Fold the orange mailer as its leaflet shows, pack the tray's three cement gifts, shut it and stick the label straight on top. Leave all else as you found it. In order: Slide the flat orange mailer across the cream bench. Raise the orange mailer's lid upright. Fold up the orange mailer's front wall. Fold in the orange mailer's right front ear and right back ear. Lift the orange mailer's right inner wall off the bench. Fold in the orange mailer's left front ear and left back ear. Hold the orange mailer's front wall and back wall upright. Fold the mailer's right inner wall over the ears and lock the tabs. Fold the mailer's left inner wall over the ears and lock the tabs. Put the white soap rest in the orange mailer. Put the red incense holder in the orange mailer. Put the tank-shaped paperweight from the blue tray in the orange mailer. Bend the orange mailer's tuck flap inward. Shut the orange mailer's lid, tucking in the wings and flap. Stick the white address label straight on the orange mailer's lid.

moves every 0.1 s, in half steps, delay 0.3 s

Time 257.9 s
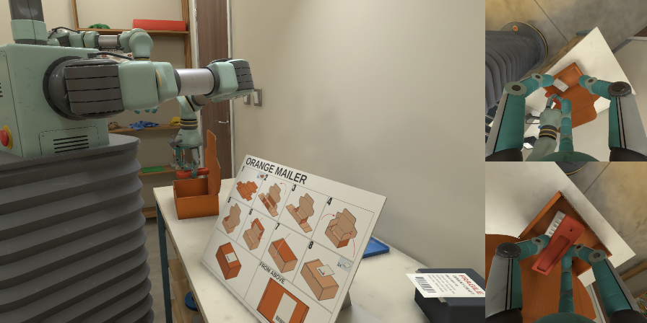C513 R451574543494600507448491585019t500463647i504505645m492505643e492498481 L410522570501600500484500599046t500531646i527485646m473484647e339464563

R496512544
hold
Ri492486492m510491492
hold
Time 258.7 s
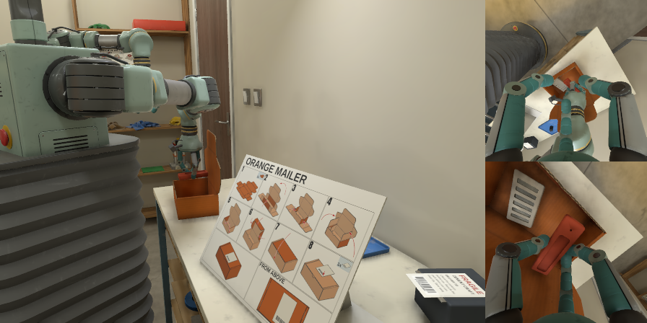C513 R448582566495600508456491589019t500463647i504505645m492505643e471507495 L410522569501600500484500599046t500531646i527485646m473484647e339464563

hold
hold
R504496493
hold
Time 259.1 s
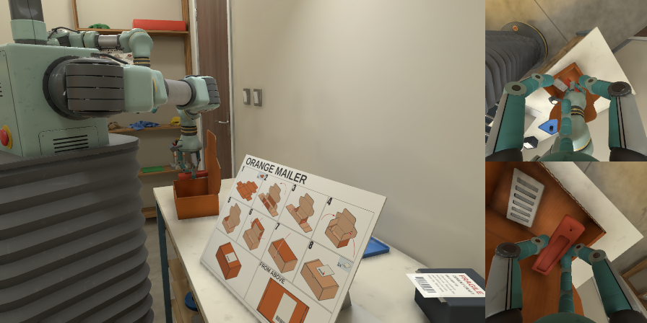C513 R448582566496600508456491589019t500463647i504505645m492505643e471507495 L410522570501600500484501599046t500531646i527485646m473484647e339464563

Ri493486493
hold
hold
R500508497500498500500
R499520499
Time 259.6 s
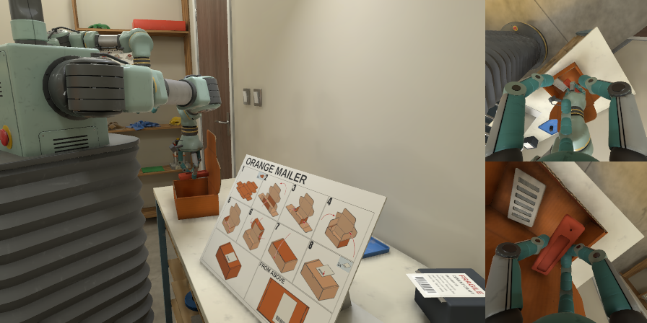C513 R449582566496600508456491589019t500463647i504505646m492505643e471507494 L410522570501600500484500599046t500531646i527485646m473484647e339464563

R497536500500496500500
R499546501500494500500
R499552501
R499556499
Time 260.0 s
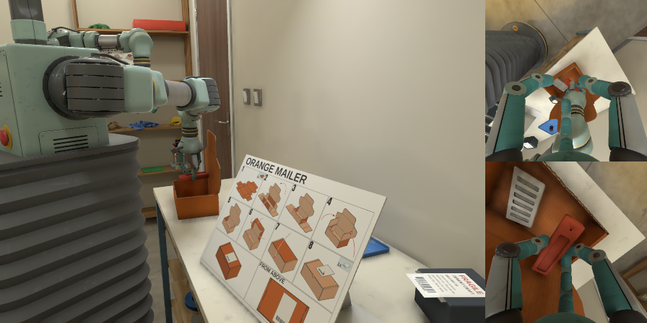C513 R449584566496600508455491589019t500463647i504505646m492505643e471508495 L410522570501600500484500599046t500531646i527485646m473484647e339464563

R500554497
R500554494
R501550496
R500546494
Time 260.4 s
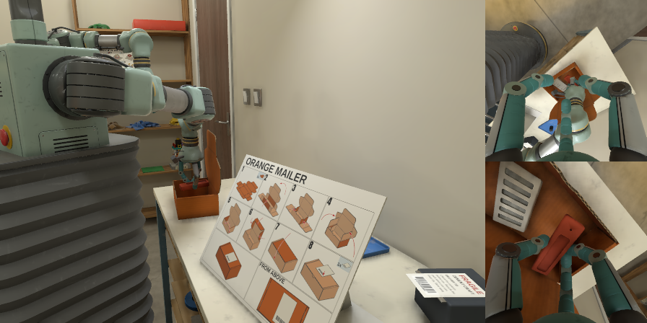C513 R448594567495600507453491588019t500463647i504505646m492505643e467514496 L410522570501600500484500599046t500531646i527485646m473484647e339464563

R499536496
R500524494
R500516494
R500510494
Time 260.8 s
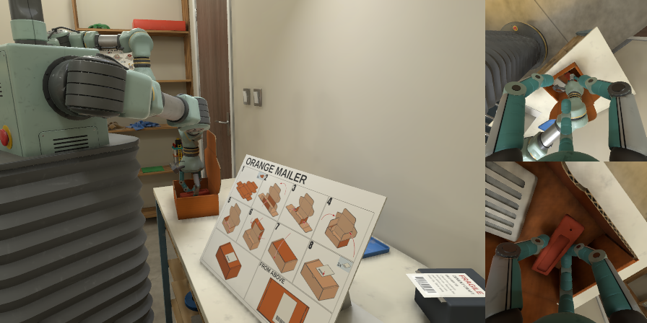C513 R448603567495600508453491588019t500463647i504505646m492505643e463521496 L410522570501600500484500599046t500531646i527485646m473484647e339464563

hold
hold
hold
Rt500519494m509490493
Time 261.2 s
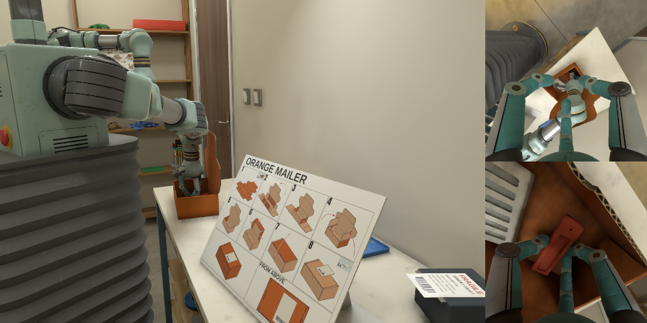C513 R448606567495600508453491588019t500463647i504505646m492505643e461524496 L410522570501600500484500599046t500531646i527485646m473484647e339464563

hold
hold
R499496493
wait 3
Rt500510497i496494497m505495496
Rt500501500i499500500m501500500
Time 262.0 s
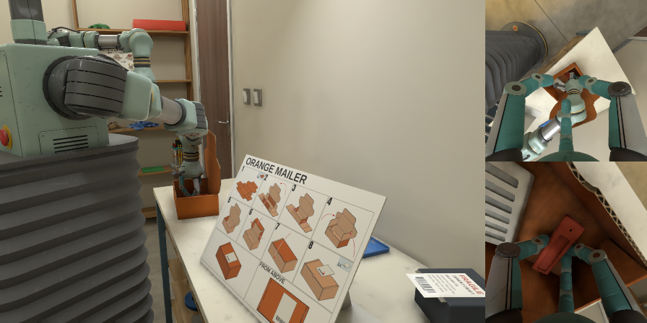C513 R448606567495600508453491588019t500463647i504505646m492505643e461524496 L410522570501600500484500599046t500531646i527485646m473484647e339464563

Rt500499500i501501500m499501500
Rt500498500i503501500m498501500
Rt500497500i504501500m497501500
Rt500492500i512505500m487506501
Rt500486499i527513499m475513502
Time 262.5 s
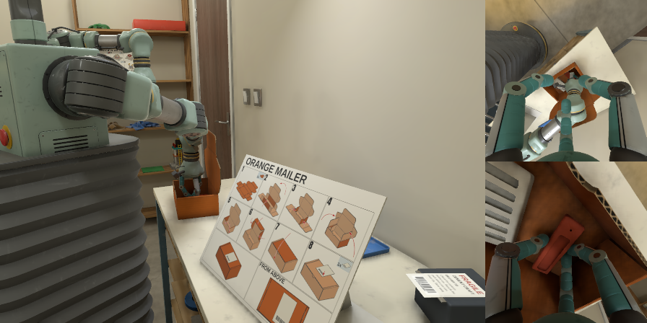C513 R448606567495600508453491588023t500461647i505507646m491506644e461524496 L410522570501600500484500599046t500531646i527485646m473484647e339464563

Ri526513500m478512502
Rt500491500m485509502
Rt500500501i509504501m493505501
Rt500505501m495503501
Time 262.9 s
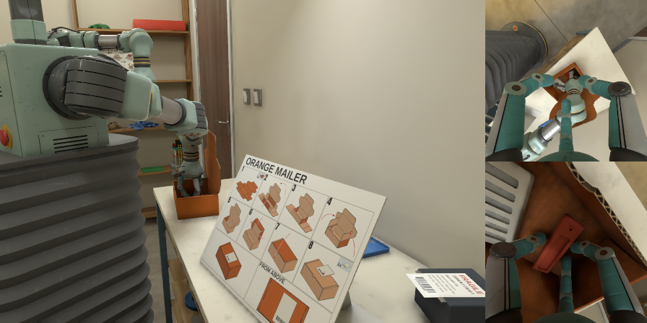C513 R448606567495600508453491588044t500453647i516512646m480511645e461524496 L410522570501600500484500599046t500531646i527485646m473484647e339464563

Rt500508500m498501500
Rt500512500
Rt500507499i490494497m511494497
Rt500517496i476486491m525486491
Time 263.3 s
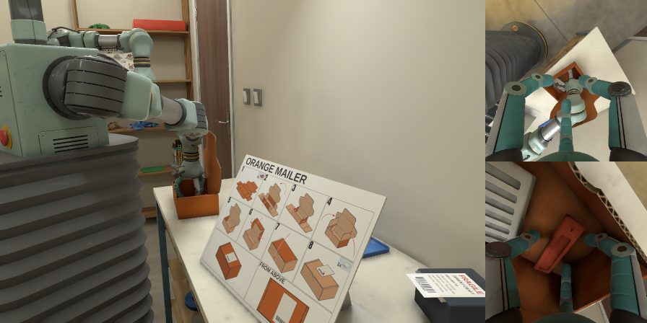C513 R448606567495600508453491588073t500447647i535521647m465520647e461524496 L410522570501600500484500599046t500531646i527485646m473484647e339464563

Rt500523493i471483487m530483487
Rt500499501i510505503m490506503
R500494494t500492503i522511507m479511507
R500492494t500491503i528513507m472513508
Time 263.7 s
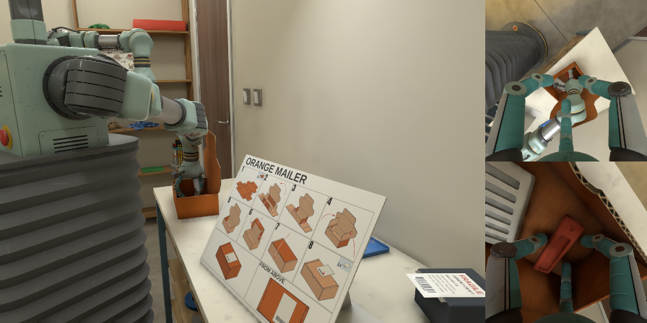C513 R448606567495600508453491588050t500460646i526515644m474515644e461524496 L410522570501600500484500599046t500531646i527485646m473484647e339464563

R500484494t500496501i511506502m489506502
R500474494t500500499i501501500m498501500
R499464493t500501499
R500450494i498498499
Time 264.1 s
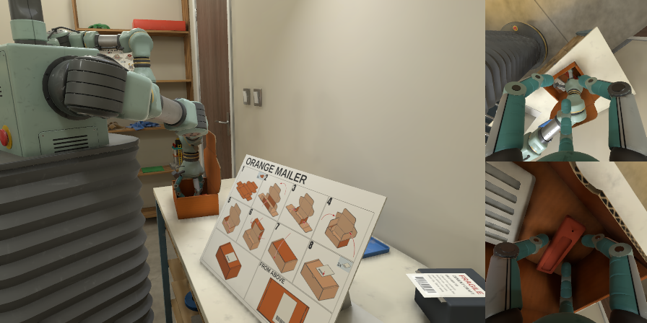C513 R448606567495600508453491588064t500459647i535520647m466520647e461524496 L410522570501600500484500599046t500531646i527485646m473484647e339464563

R500438494
R499426496m501499500
R497420494
R494416486500498500500m501500500
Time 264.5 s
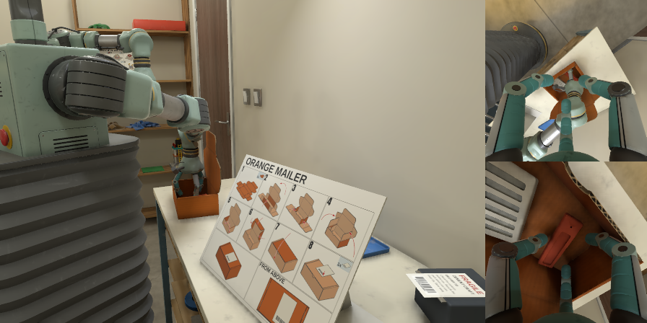C513 R448601567495600508453491588067t500459646i536521647m464521647e464521496 L410522570501600500484500599046t500531646i527485646m473484647e339464563

R492414472500496500500
R496420445500492500500
R509432412500488500500
R519446383500482497500
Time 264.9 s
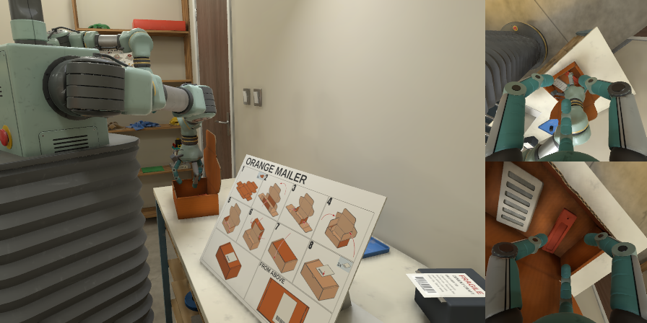C513 R448589566496600508453491588066t500459646i535520646m464520647e468512495 L410522570501600500484500599046t500531646i527485646m473484647e339464563

R524450363500480497500
R526452350500478497500
R529450344500476497500
R530450343497476497500
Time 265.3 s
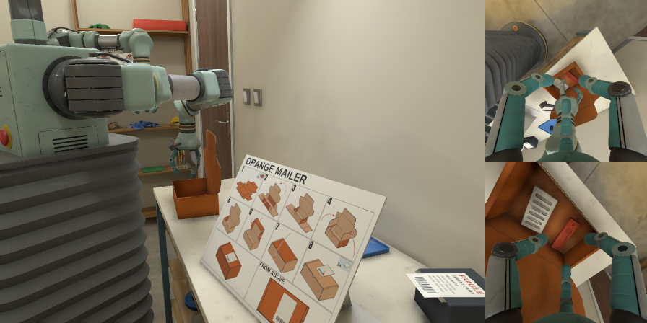C513 R448578555496600508447491584066t500459646i535520646m464521647e482502489 L410522570501600500484501599046t500531646i527485646m473484647e339464563

R538450352497474497500
R551452361497476497500
R574454381500476497500
R598456400500476497500
